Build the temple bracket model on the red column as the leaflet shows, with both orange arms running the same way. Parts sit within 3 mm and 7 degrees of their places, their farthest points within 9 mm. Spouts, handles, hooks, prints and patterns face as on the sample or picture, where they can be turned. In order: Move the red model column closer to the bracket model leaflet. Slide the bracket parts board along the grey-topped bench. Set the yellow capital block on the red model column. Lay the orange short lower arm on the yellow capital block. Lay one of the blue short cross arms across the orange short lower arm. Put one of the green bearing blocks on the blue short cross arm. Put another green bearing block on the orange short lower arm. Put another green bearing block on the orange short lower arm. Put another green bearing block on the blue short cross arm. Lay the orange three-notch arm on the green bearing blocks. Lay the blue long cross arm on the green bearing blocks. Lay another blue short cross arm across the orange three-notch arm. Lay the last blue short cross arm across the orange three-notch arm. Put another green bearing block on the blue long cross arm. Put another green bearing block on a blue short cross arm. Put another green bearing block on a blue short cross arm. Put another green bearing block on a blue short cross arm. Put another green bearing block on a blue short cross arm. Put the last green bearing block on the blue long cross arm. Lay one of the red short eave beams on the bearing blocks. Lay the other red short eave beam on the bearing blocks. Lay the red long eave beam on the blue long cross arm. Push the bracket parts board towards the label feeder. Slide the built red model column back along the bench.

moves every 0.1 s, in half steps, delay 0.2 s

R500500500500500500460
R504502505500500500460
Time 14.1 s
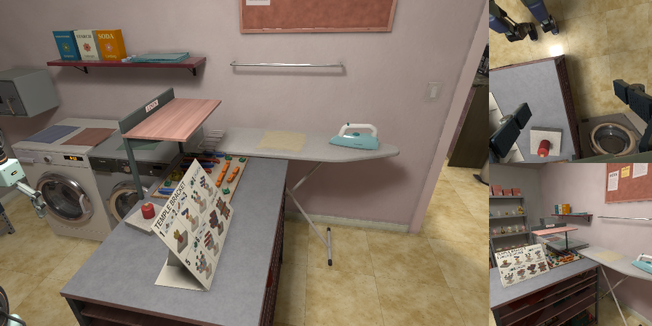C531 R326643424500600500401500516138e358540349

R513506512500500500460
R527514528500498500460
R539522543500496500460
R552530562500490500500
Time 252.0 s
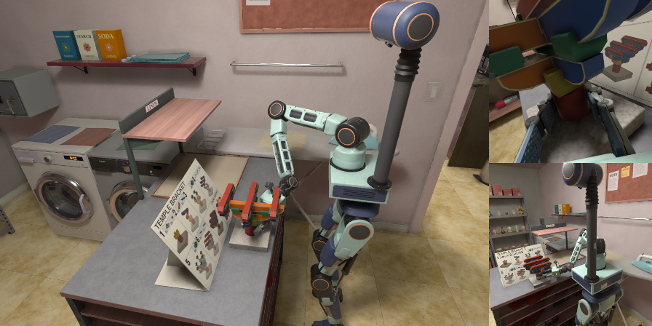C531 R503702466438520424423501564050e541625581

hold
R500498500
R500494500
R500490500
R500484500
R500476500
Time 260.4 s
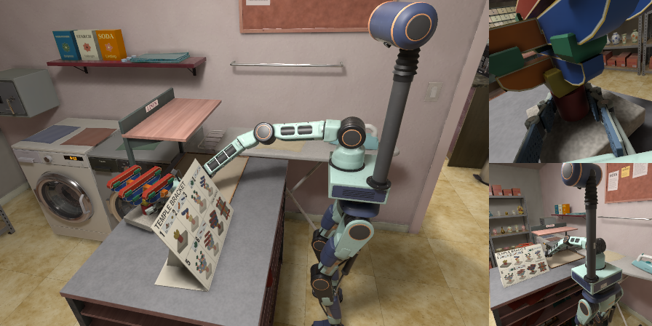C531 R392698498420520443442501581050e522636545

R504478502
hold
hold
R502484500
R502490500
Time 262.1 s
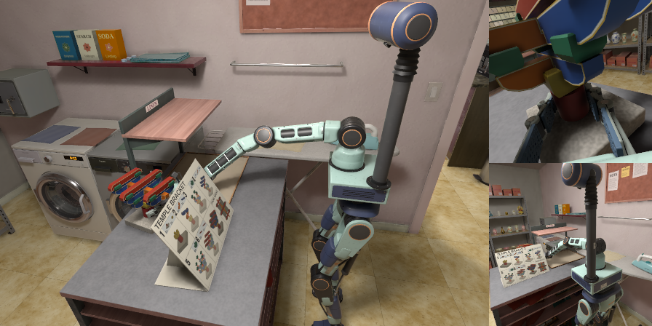C531 R392702498420520443442501581050e522640544

R502480502
hold
hold
R504482502
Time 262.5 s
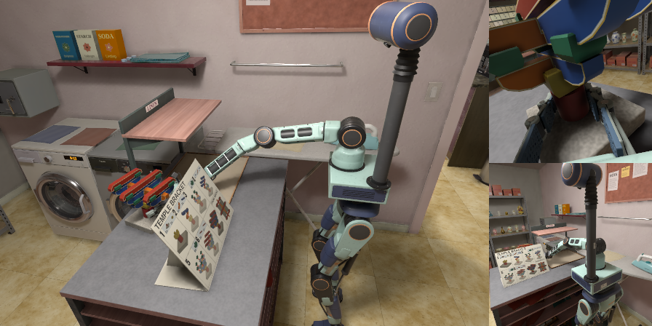C531 R392702498420520443442501581050e522640544

R504484502
R504486502
R502486500
hold
hold
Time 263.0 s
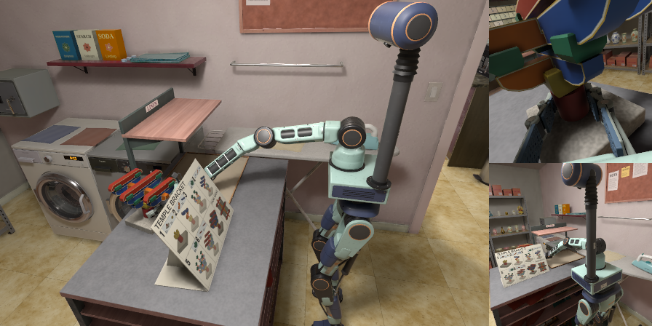C531 R392702498420520443442501581050e522640544

R502494500498500502534
hold
R506504500
R504510498
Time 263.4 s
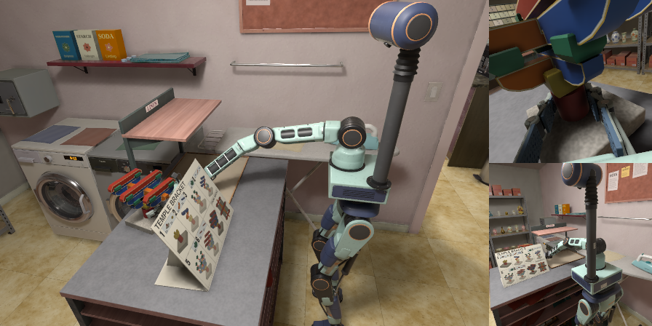C531 R392701498420519443442500581053e522640543

R502506496
hold
hold
hold
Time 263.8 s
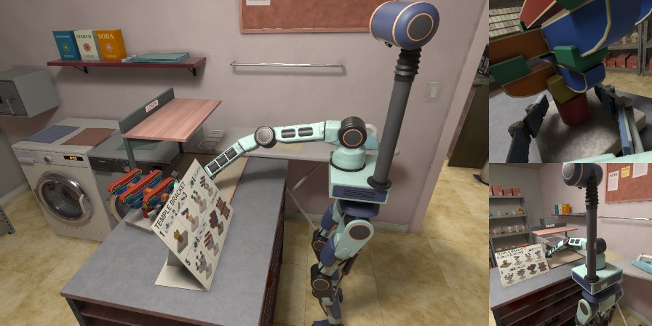C531 R392700498420519443442500581084e522640543

hold
hold
R500502500
R500506500
R500508500
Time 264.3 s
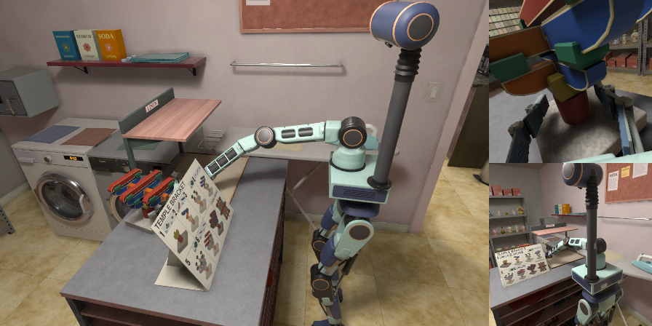C531 R392701498420519443442500581084e522640543

R500508500
hold
hold
hold
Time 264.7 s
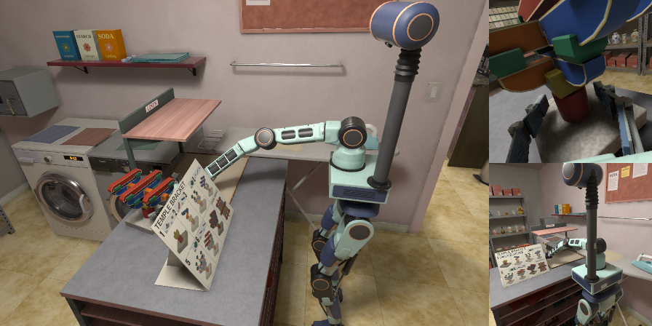C531 R392702498420519443442501581084e522642543

R504498500
R506496504
R512494512
R520494516
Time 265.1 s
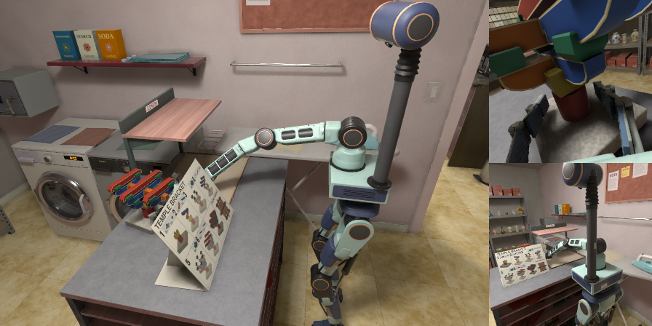C531 R392702497420519443442501581084e522642543

R530492522
R538490526e512460548
R544488532e516454550
R550488536
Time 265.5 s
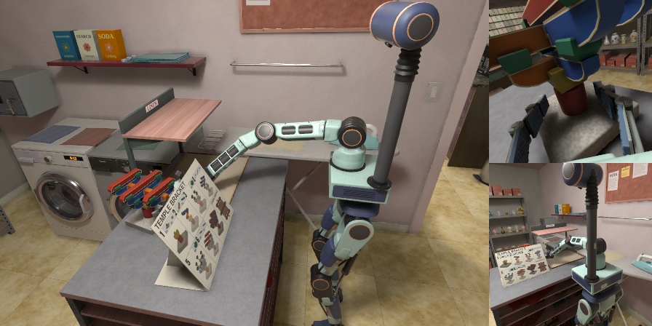C531 R397701501420519443442501581084e524637550

R552488538
R554486538
R552486536
R546488534
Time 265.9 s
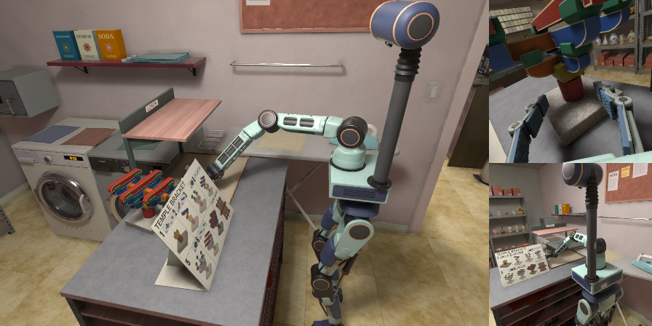C531 R406699507420519443442501582084e528627562

R538490528
R530492522
R522496514
R514496510
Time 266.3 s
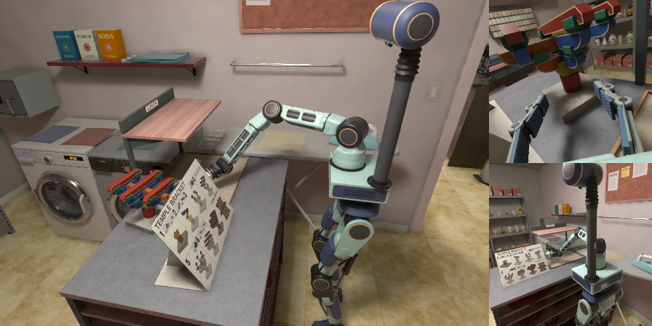C531 R417696516420519443442501582084e534620571

R506498504
hold
hold
hold
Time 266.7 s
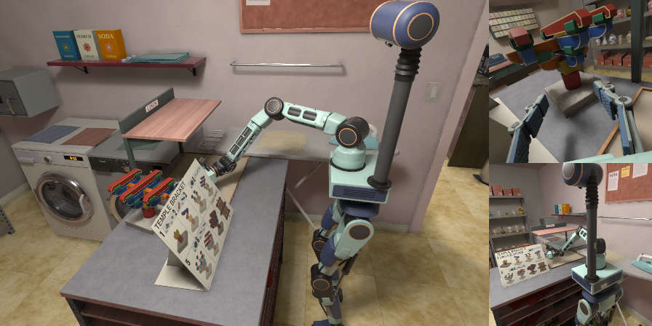C531 R421695518420519443442501581084e536618574

hold
hold
hold
hold
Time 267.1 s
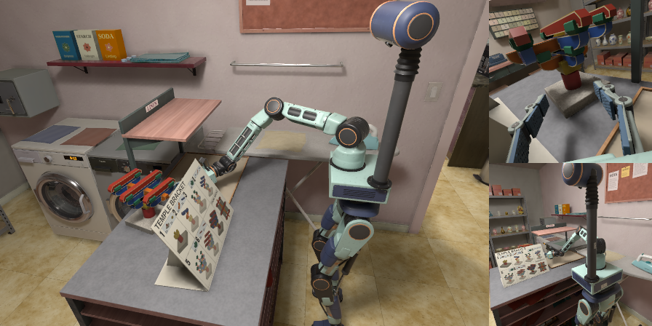C531 R421695518420519443442501581084e536618574

hold
hold
hold
hold
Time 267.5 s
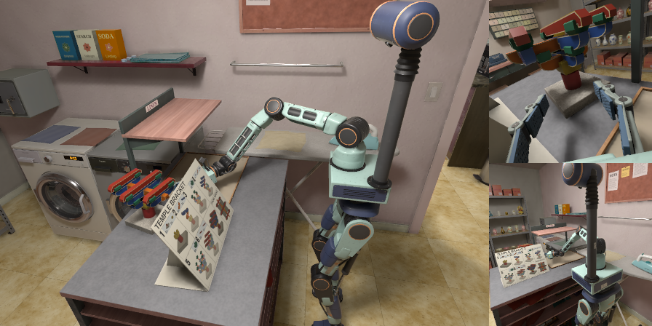C531 R421695518420519443442501581084e536618574

done
